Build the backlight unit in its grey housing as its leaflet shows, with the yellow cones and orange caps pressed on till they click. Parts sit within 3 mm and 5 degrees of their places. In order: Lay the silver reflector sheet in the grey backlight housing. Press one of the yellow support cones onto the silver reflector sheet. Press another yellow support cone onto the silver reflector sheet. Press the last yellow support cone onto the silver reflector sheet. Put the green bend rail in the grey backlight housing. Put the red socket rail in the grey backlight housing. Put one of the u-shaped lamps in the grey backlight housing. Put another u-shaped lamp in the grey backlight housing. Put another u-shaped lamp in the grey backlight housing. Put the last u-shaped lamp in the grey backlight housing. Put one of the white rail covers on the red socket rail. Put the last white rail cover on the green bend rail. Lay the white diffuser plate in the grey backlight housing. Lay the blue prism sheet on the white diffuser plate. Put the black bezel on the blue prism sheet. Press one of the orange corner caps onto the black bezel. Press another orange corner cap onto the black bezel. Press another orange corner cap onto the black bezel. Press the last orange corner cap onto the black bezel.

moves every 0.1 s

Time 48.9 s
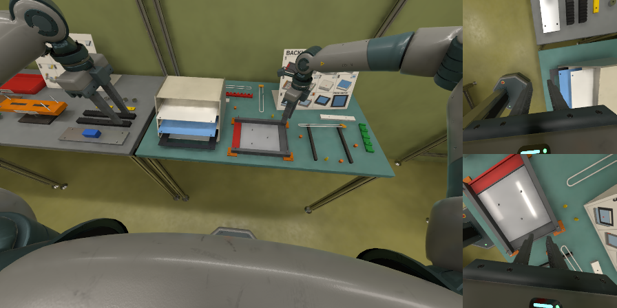C558 R566638386500600500566500576034e614538327 L407600348500600500509500600040e348559295 E506557

B551513500
B546512500
B540510500
B534509500
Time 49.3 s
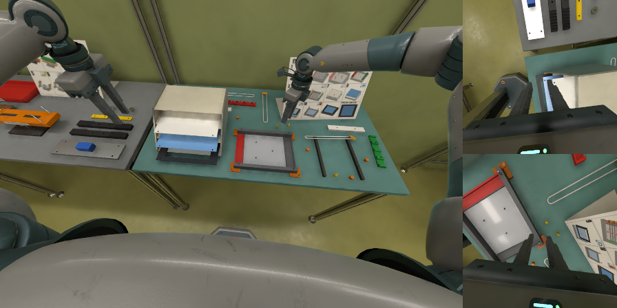C558 R566638385500600499566500576034e615538325 L407600347500600500509500600040e348559294 E506557

B526506501
B517504500
hold
hold
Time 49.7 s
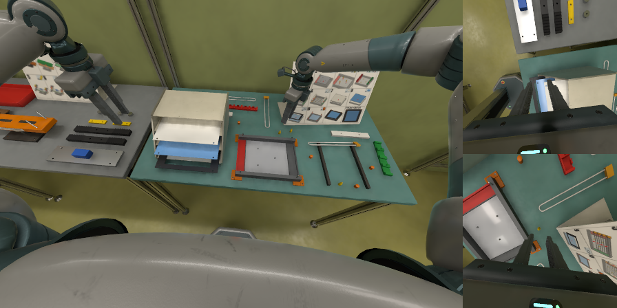C558 R566638385500600499566500575034e615537322 L407600347500600500509500600040e348559291 E506557

hold
hold
hold
hold
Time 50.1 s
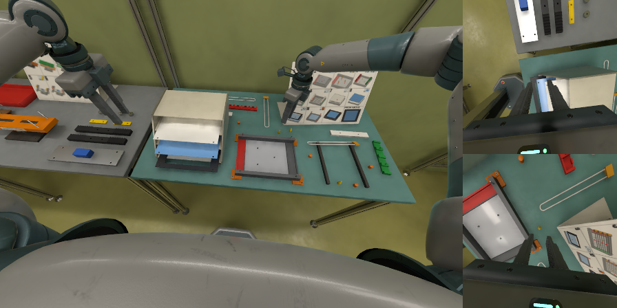C558 R566638386500600500566500575034e615538324 L407599348500600500509500600040e348559293 E506557

hold
hold
hold
R499514498
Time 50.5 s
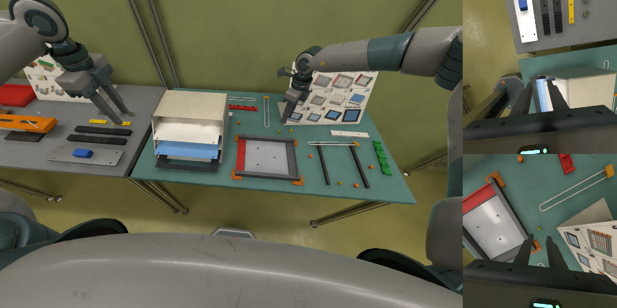C558 R566638385500600500566500575034e615538324 L407600348500600500509500600040e348559293 E506557

R497529498
R497542498
R498541498
R499529498
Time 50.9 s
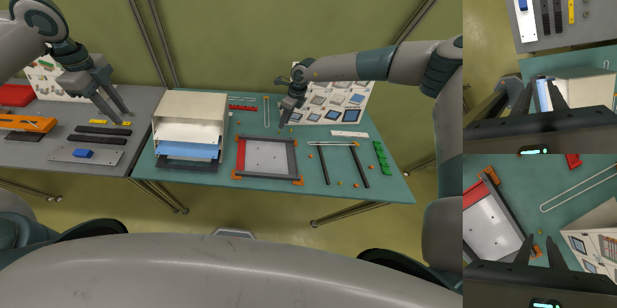C558 R565649385500600499566500575034e613544325 L407600348500600500509500600040e348559293 E506557

hold
hold
hold
L501499499
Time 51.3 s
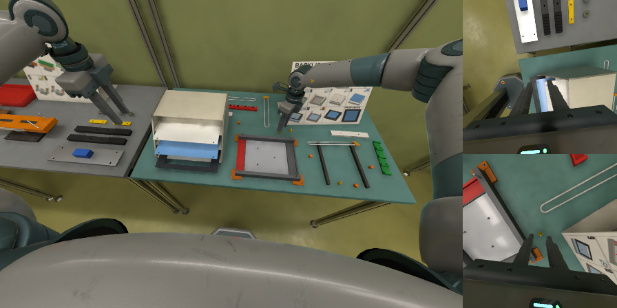C558 R565653385500600500566500575034e612547326 L407600348500600500509500600040e348559293 E506557

R501500499
hold
hold
R502500500
hold
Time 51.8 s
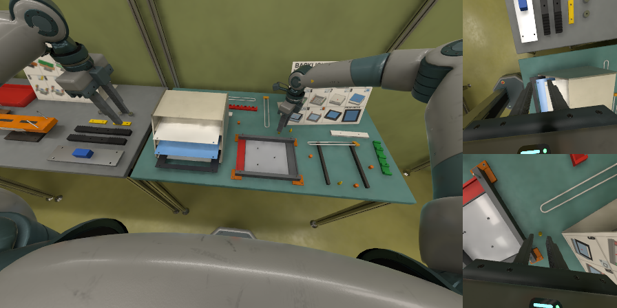C558 R565653385500600500566500575034e612547326 L407600348500600500509500600040e348559293 E506557

hold
hold
hold
R500509499501500500500
R498519500501499501500
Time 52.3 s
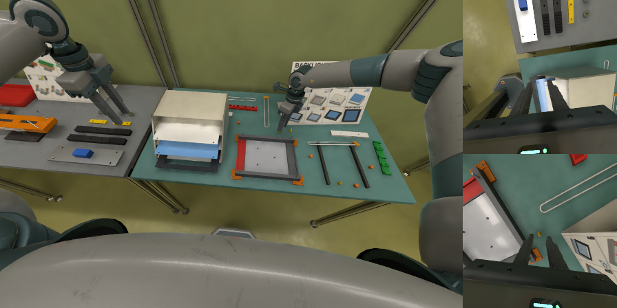C558 R565654386500600500566500575034e612547326 L407600348500600500509500600040e348559293 E506557

R498526500
R499526500
R501517500
hold
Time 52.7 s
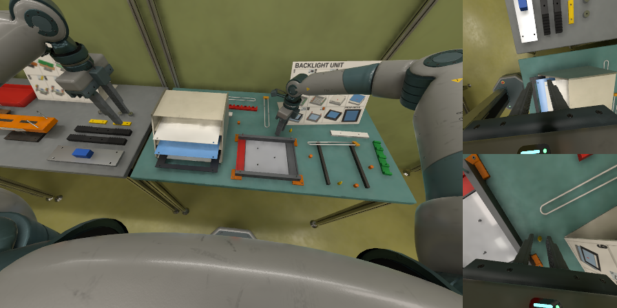C558 R564662386499600500565500576034e611553327 L407600348500600500509500600040e348559293 E506557

hold
hold
R500500498500500500473
hold
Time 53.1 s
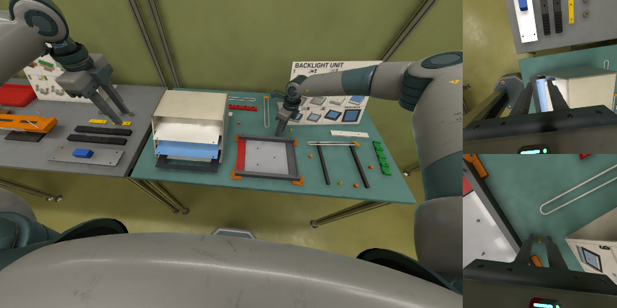C558 R564663386499600500565500576019e611553327 L407600348500600500509500600040e348559293 E506557

hold
R501499499
hold
R501499499501500500496
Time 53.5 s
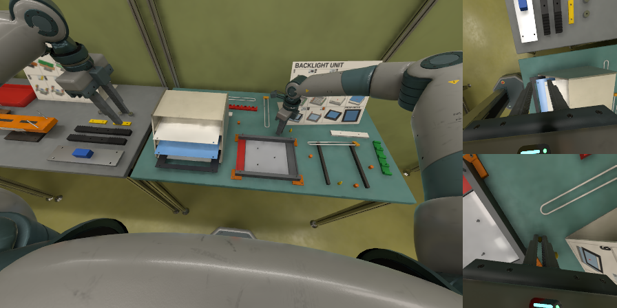C558 R564663386500600500565500576011e611553327 L407600348500600500509500600040e348559293 E506557

hold
hold
hold
R501484498
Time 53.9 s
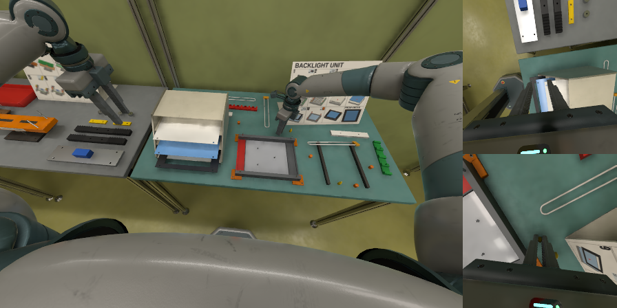C558 R564663386500600501565500576011e611553327 L407600348500600500509500600040e348559293 E506557

R499469497500499500500e500480500
R491453490500495500500
R481450481499490500500
R468461468499483500500
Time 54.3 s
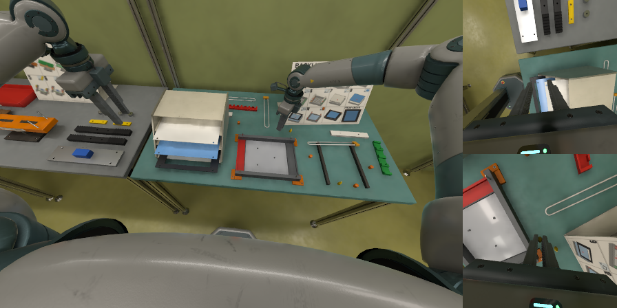C558 R561649382500600501560499580011e613545326 L407600348500600500509500600040e348559293 E506557

R458476460499478500500
R452490454499475500500
R450498452499474500500
R454506455499475500500e477498511
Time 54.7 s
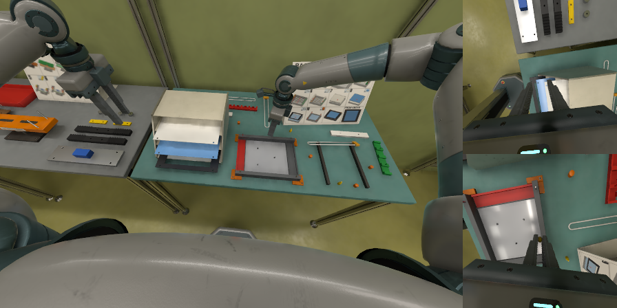C558 R545646368500600500536500593011e610539326 L407600348500600500509500600040e348559293 E506557

R459516460499478500500e476505512
R472526472499485500500
R485532483
R495525493500497501500
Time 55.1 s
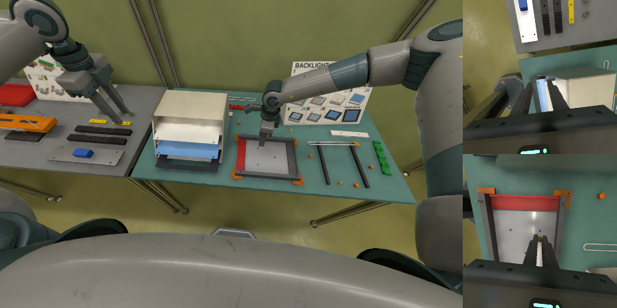C558 R536654360501600499520501598011e603542330 L408600348500600500509500600040e348559293 E506557

hold
hold
hold
hold
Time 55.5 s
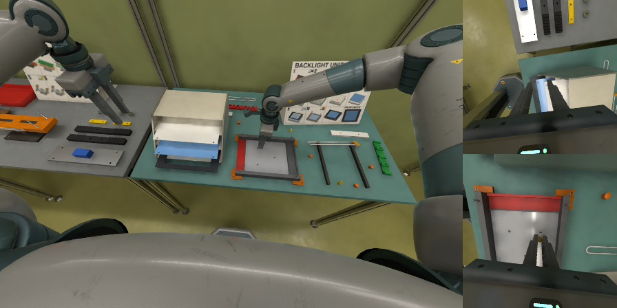C558 R536656359500600500519500598011e603544330 L407599348500600500509500600040e348559293 E506557

hold
hold
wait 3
R500500499
R498501500
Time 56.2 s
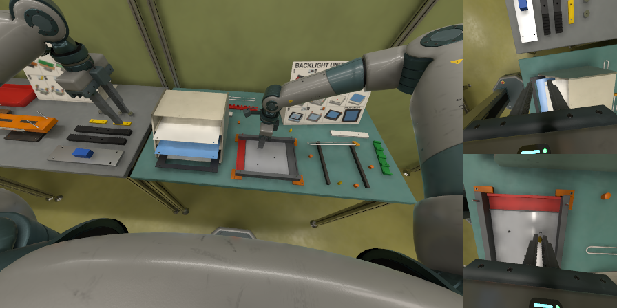C558 R536656359500600500519500598011e603544330 L407600348500600500509500600040e348559293 E506557

R497503500
R496504500
R496504500
R496504500
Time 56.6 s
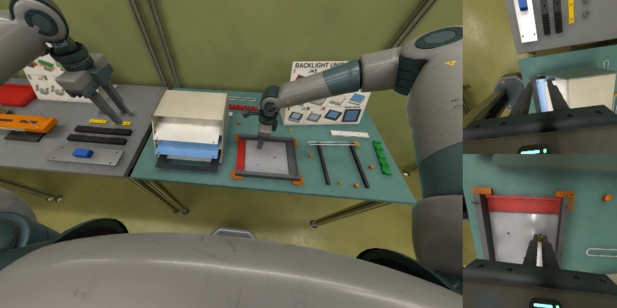C558 R535657360500600500519500598011e602545331 L407600348500600500509500600040e348559293 E506557

R497504500
R498505499
R499505499
R500506499
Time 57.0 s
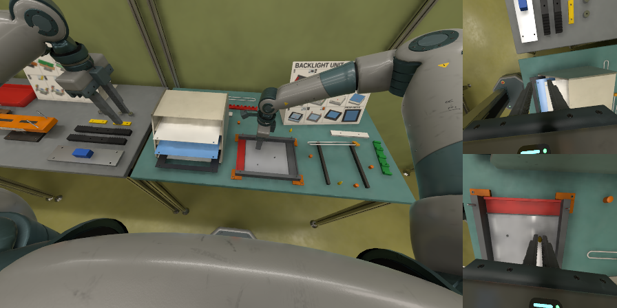C558 R534659360500600500519500598011e601547331 L407600348500600500509500600040e348559293 E506557

R501506499
R501506499
R501506499
R501506499
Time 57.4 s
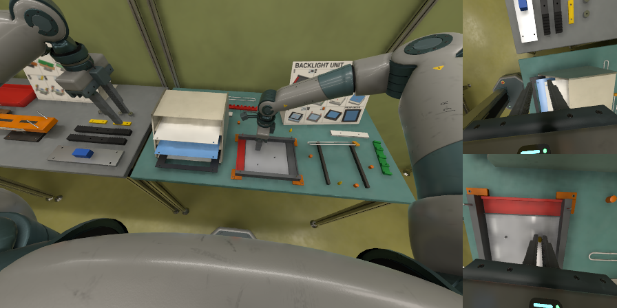C558 R534661360500600500519500598011e600548332 L407600348500600500509500600040e348559293 E506557

R501505499
hold
hold
hold
R500501499
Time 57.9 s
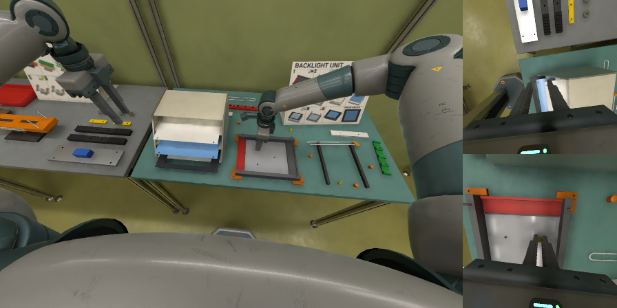C558 R534662360500600500519500598011e600549332 L407600348500600500509500600040e348560293 E506557

R500500499500500500514
R500499499500500500510
hold
hold
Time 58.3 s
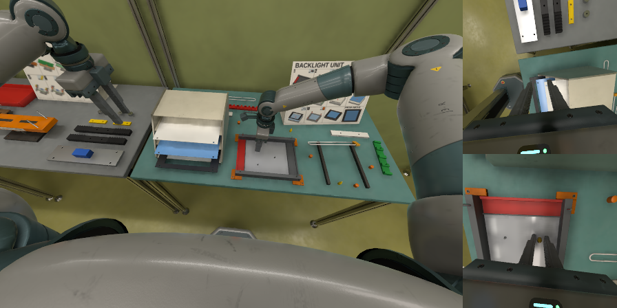C558 R534662360500600500519500598021e600549332 L407600348500600500509500600040e348559293 E506557

R502495498
R502482499
R504467498
R515456492500504500500e516467490
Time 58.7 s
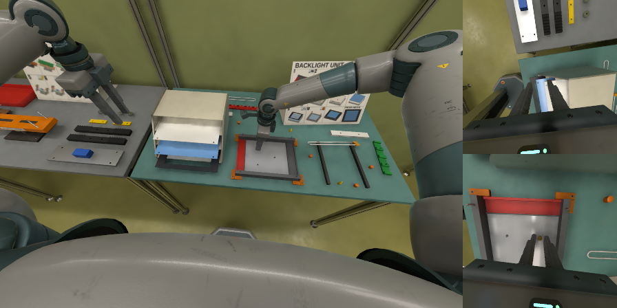C558 R534657360500600500519500598021e601546331 L407600348500600500509500600040e348559293 E506557

R530455482500508500503e530464482
R547467473500512500500e545473474
R558481467500515500500e554485468
R565493464499517500500e559496463
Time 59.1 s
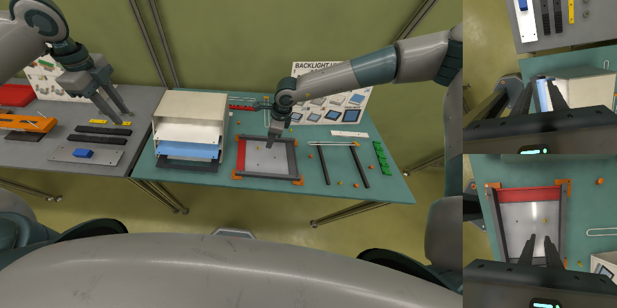C558 R546646354500600500530500595024e614536324 L408600348500600500509500600040e348559293 E506557

R567498463499518500503e563510457
R567500462499518500500e563513452
R566500462500517499500e562514447
R567500462500517499500e561518440
